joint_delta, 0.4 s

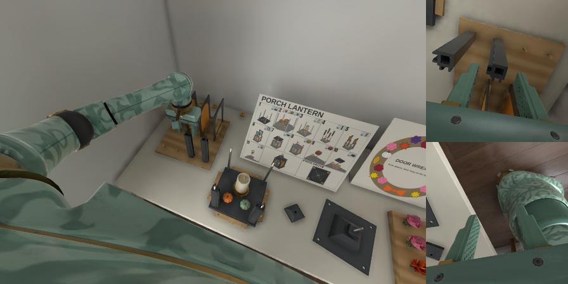R joints 53 78 -123 139 40 -69 22, 123 -313 160, 1 -1 -100, -99 12 -1, 48. L joints 39 41 -48 88 89 -109 71, 453 294 197, -1 -1 -100, -7 100 -1, 48. Torso joints 489. Base. Head 24 55. Camera 92 29 755, 52 23 -82, 40 -92 0

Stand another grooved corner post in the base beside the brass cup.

L470469497437428576429500 B500500500 E500499
